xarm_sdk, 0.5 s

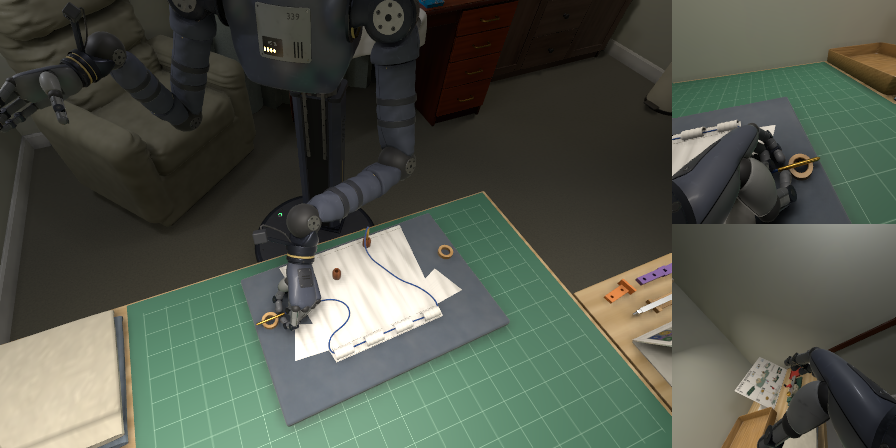R 511 -337 401, 89 41 -19, 43 -89 12, 96, tips 15 -12 123, 21 106 124, 4 106 125, -13 107 122, -28 104 102. L 595 118 25, 35 -39 -85, -74 -67 0, 4, tips 18 -33 106, 18 -61 108, 7 -43 73, -10 -39 63, -22 -40 57. Base. Camera 906 328 817, -59 -16 -79, -26 97 0
right.set_servo_cartesian([510.9, -336.7, 401.4, 146.9, -77.0, 58.3])
right.set_gripper_position(850)
right.move_thumb(14.9, -12.0, 123.1)
right.move_index(21.1, 105.6, 124.2)
right.move_middle(3.9, 106.3, 125.3)
right.move_ring(-12.5, 106.7, 121.6)
right.move_little(-28.2, 104.4, 102.2)
left.set_servo_cartesian([594.9, 118.5, 24.7, 179.9, -31.4, -48.1])
left.set_gripper_position(36)
left.move_thumb(17.9, -32.8, 105.9)
left.move_index(18.1, -60.5, 107.8)
left.move_middle(6.6, -43.3, 73.3)
left.move_ring(-10.0, -39.1, 62.9)
left.move_little(-21.9, -39.7, 56.8)
base.move(0.0, 0.0, 0.0)

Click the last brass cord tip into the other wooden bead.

right.set_servo_cartesian([510.7, -336.4, 401.6, 146.7, -77.0, 58.4])
left.set_servo_cartesian([594.0, 119.3, 23.2, 179.9, -35.8, -50.0])
left.set_gripper_position(40)
left.move_thumb(17.9, -32.9, 106.0)
left.move_index(18.6, -60.6, 107.8)
left.move_middle(6.6, -43.4, 73.7)
left.move_ring(-10.0, -39.6, 65.3)
left.move_little(-20.9, -39.5, 59.5)
